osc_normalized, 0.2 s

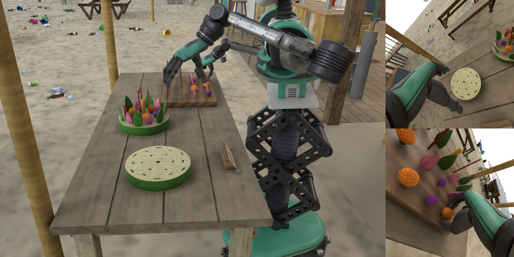R 412 -448 28, 8 -33 -94, 97 23 0, 40, tips 15 20 124, 24 75 125, 6 74 125, -10 40 65, -21 39 59. L 349 400 281, -1 0 -100, -94 -34 0, 96, tips 15 12 123, 21 -106 124, 4 -106 125, -13 -107 122, -28 -104 102. Base. Camera 152 1367 612, 16 -88 -45, -98 -18 0

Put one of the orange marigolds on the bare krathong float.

[0.000, 0.000, 0.000, 0.000, 0.000, 0.000, 0.25, 0.001, 0.019, 0.000, 0.000, 0.000, 0.000, 0.000, -0.008, 0.000, 0.000, 0.000, -0.017, -0.001, -0.001, -0.011, 0.000, 0.000, 0.000, 0.000, 0.000, 0.000, -1.00, 0.000, 0.000, 0.000, 0.000, 0.000, 0.000, 0.000, 0.000, 0.000, 0.000, 0.000, 0.000, 0.000, 0.000, 0.000, 0.000, 0.000, 0.000]
